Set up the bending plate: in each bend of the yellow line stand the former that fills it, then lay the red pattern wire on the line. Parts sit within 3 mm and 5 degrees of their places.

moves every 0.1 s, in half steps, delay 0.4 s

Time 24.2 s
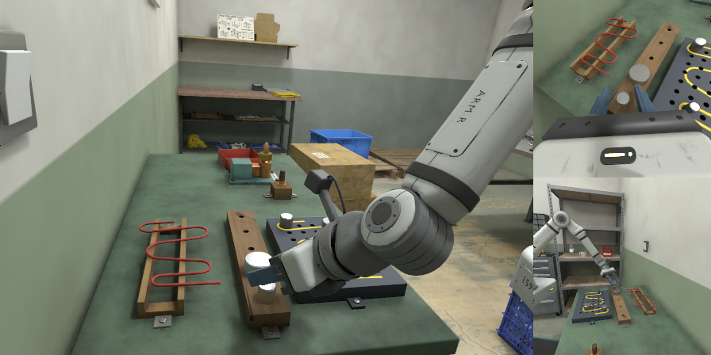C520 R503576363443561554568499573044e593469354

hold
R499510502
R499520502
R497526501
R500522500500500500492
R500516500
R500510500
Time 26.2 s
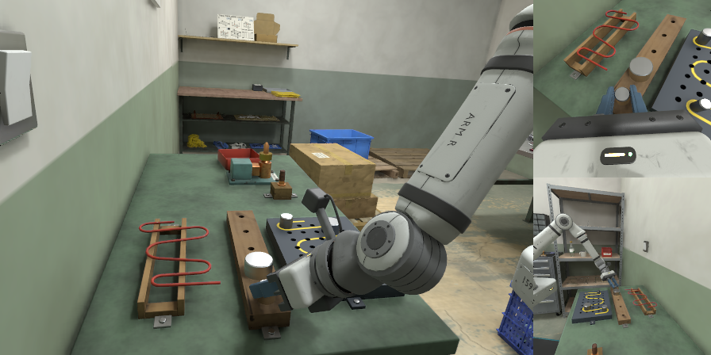C520 R503582363443561554568499573027e590472353

R527442517
R551458536
R573480554
R585496562
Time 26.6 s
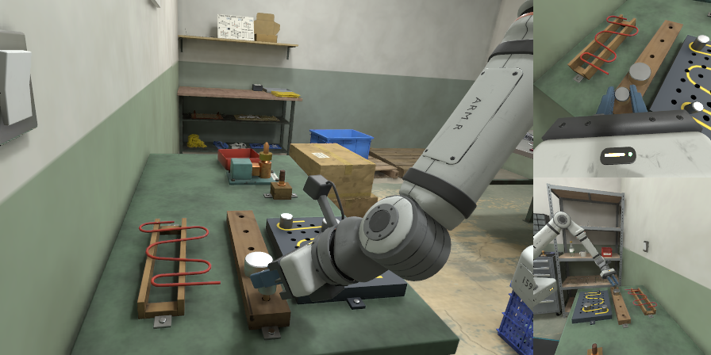C520 R503576363442561554568499573027e593469354

R589498562
R589500562
R589500564
R584500559
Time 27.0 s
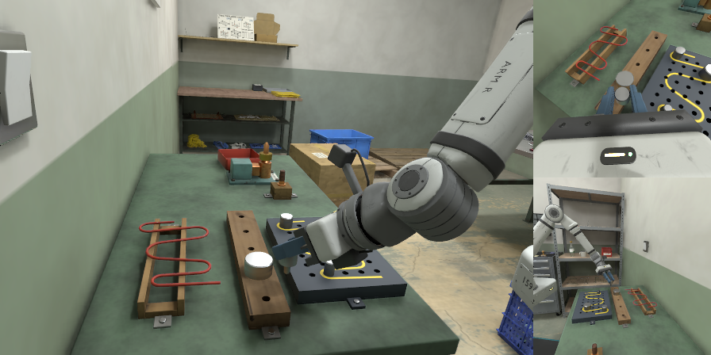C520 R512568370442561554568500573027e602460359

R578502554
R558514541
R537526528
R516530513
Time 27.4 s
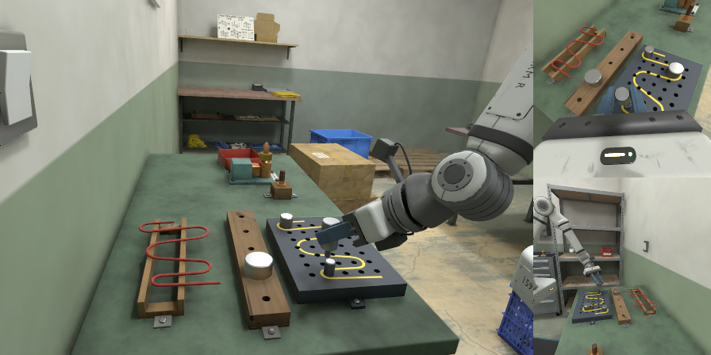C520 R530568383442561554568500573027e612453366

R507524504
R503516499
R500510500
hold
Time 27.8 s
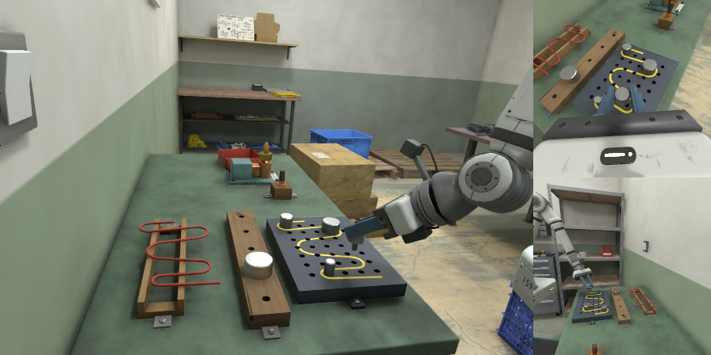C520 R542571391442561554568500573027e615451370

R500500500
hold
hold
hold
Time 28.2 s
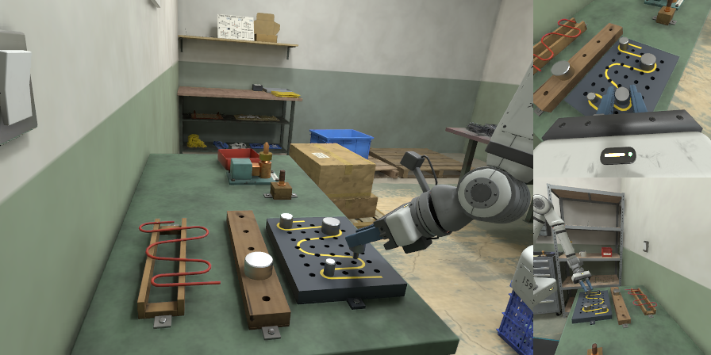C520 R543575392443562554568499573027e612453369

R500504500
R501508498
R501512498
R503514499
R502516501
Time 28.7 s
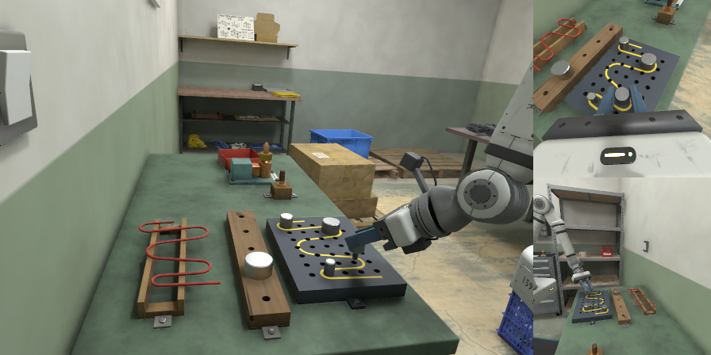C520 R543575392443561554568500573027e612453369

R500520500
R500518500
R500514500
hold
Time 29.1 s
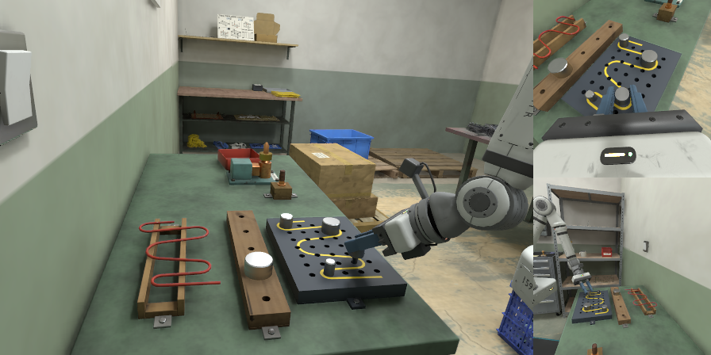C520 R543578392442561554568500573027e609454368

hold
hold
R500500500500500500510
hold
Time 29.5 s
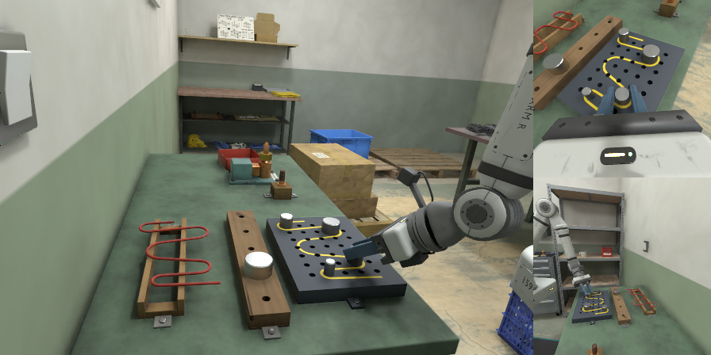C520 R543581392443562554568499573027e605456367

hold
hold
R502496501
R502484501
R498468499
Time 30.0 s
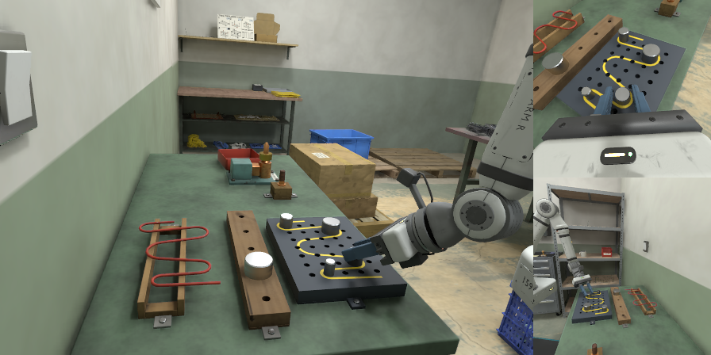C520 R543581392443562554568500573037e605457367

R485452494500498500500
R464446491500494500527
R434462484500488500500
R409484475501480503500
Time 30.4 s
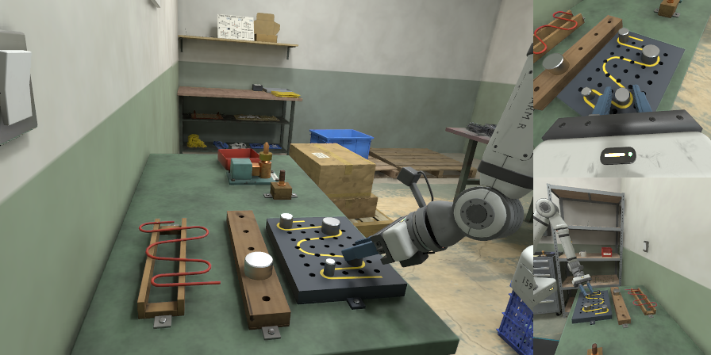C520 R543580392443562554568499573037e606456368

R391498471501476503500
R386500468501476503500
R388498469500478500500
R394502470502478501500
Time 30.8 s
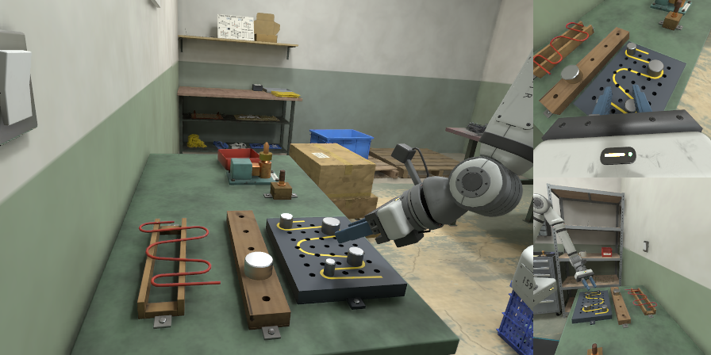C520 R537571390440561552565500576039e613452370

R414506475501480503500
R437512483499484502500
R463516490499490502500
R480518494
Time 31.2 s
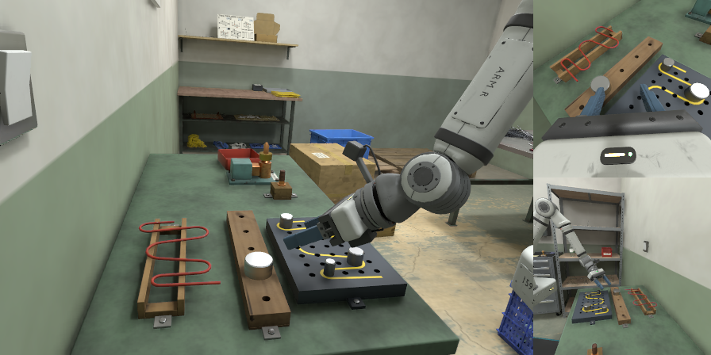C520 R514571384433561542553500585064e604457369

R493516496
R498510499
R501506498
hold
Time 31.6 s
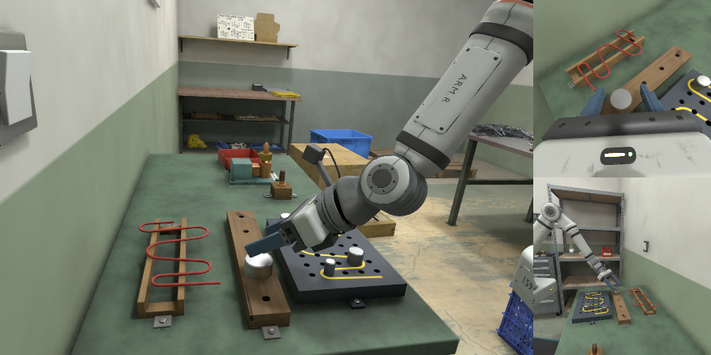C520 R500574380428560534543500590064e595463369

hold
hold
hold
R501510503
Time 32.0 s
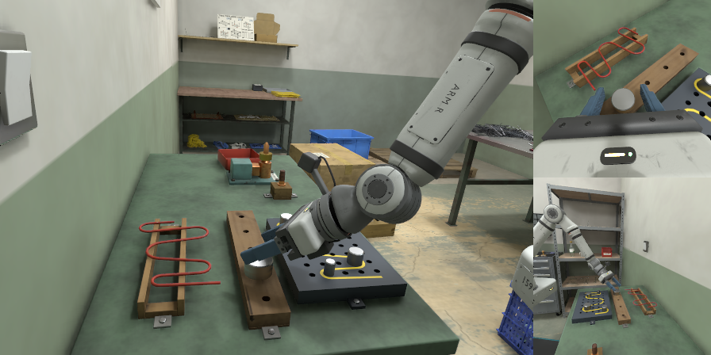C520 R499576380427560534543500590064e594464369

R501522503
R499526502
R500522500500500500492
R500516500
R500512500
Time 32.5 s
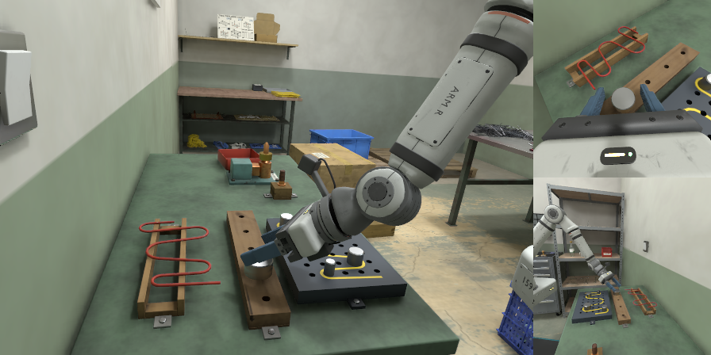C520 R499578380427560534543500591064e593465369

hold
hold
hold
R500500500500500500460
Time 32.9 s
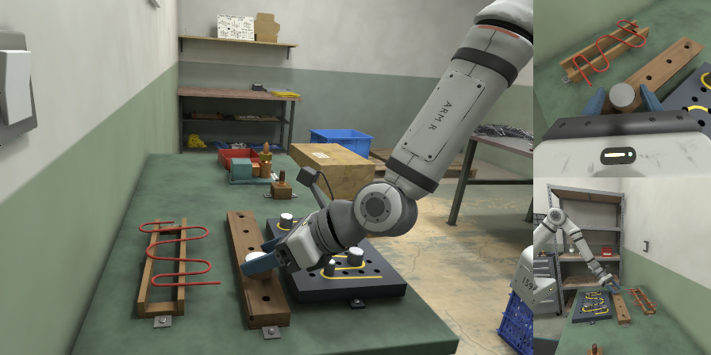C520 R499581380427560534543500590058e591467368

R500500500500500500460
R502500501500500500460
R502500501500500500490
R502496501500500500490
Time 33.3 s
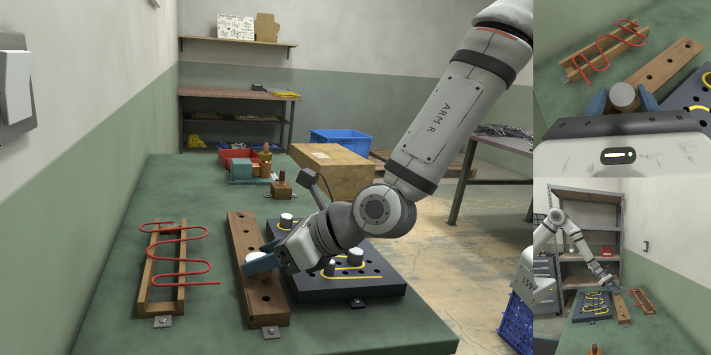C520 R499582380427560534543500591052e590467368

R500486500500500500490
R500474500
R500458500
R507448504
R515440510
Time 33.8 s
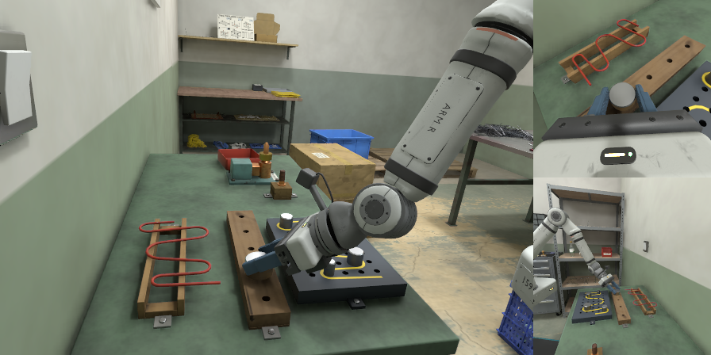C520 R499582380427560534543500591047e590467368

R534448526
R554466548
R571486564
R575496568
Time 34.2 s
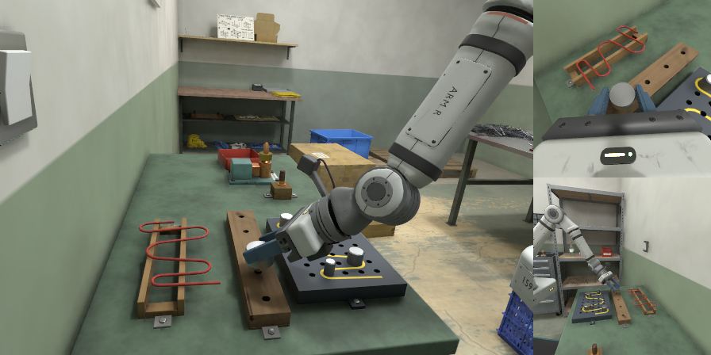C520 R500575380428560534543500591047e595463369

R574500565
R570502561
R557508550
R537520533
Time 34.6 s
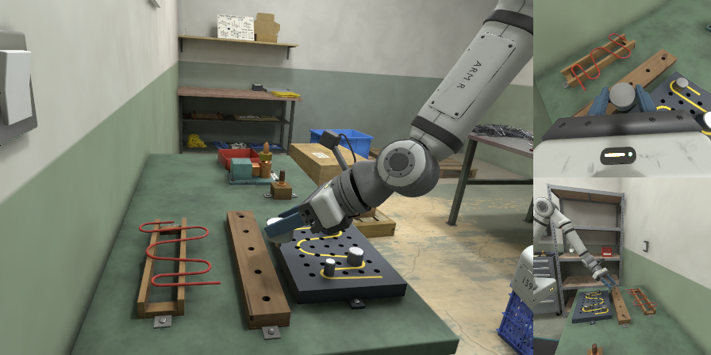C520 R509568388427560534542500591047e605456374

R519528516
R506526505
R504516502
R502508501
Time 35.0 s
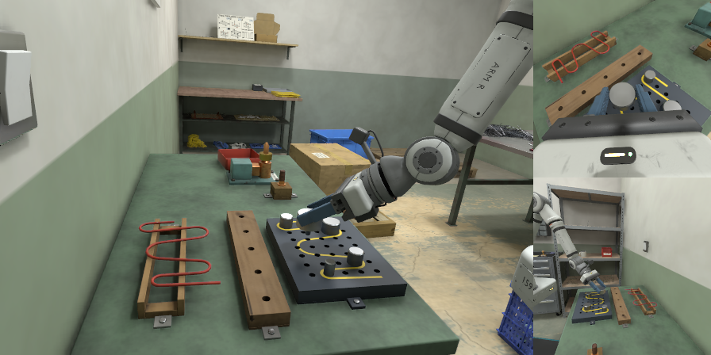C520 R523569401427560534542500591047e611452380

R502504501
R500502500
hold
hold
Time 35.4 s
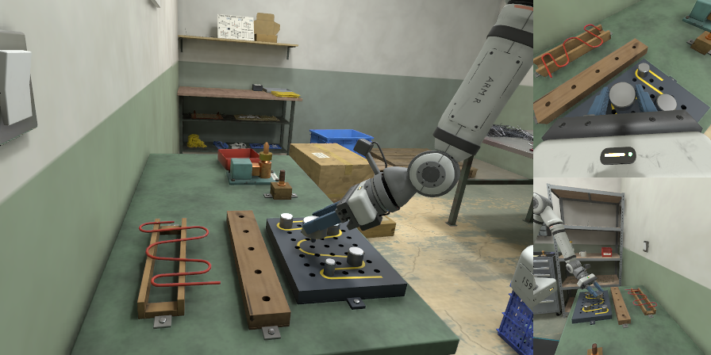C520 R525574403428560534542500591047e607454382

hold
hold
R503502499
R503506499
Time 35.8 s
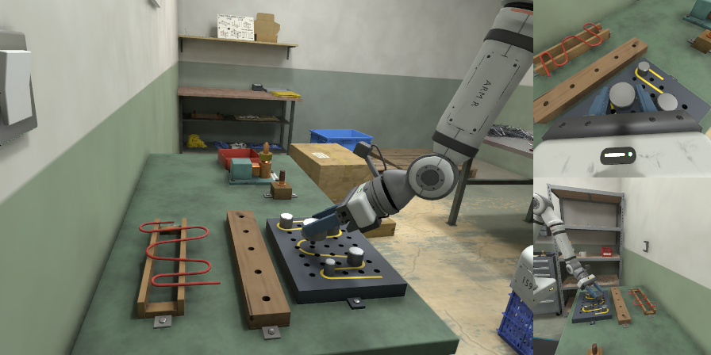C520 R525575403428560534543500590047e606455382

R502510501
R500512500
R500516500
R501518498
R502516501
R502512501
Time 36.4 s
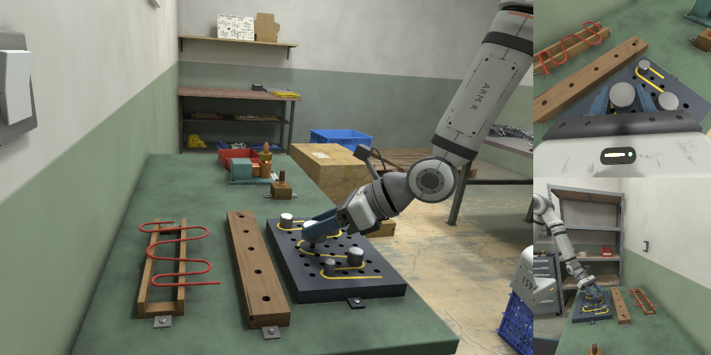C520 R525577403428560534543500591047e604456382

hold
R501500498
hold
hold
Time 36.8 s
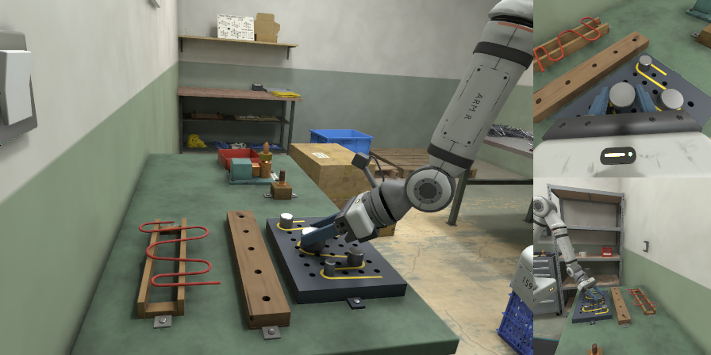C520 R525580403428560534543500590047e601458382

R500500500500500500510
hold
hold
hold
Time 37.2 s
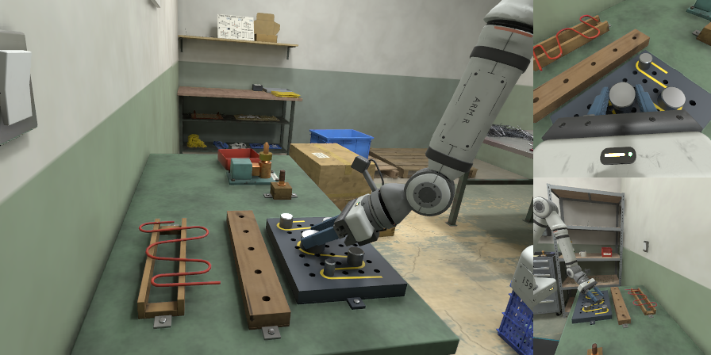C520 R525582403428560534543500590047e600459382

R502498501
R502482501
R497464501501500498500
R479452501504496493500
